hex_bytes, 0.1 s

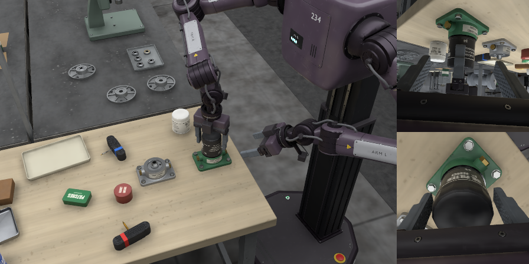R 18 977 1053, 0 100 0, 92 0 -40, 83. L 143 927 984, -71 59 39, -48 0 -88, 88. Base. Camera 1859, -2 66 75, 100 3 0

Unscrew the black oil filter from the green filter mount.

7FF7FD80E800804A703EB80080080080080080033F800800800
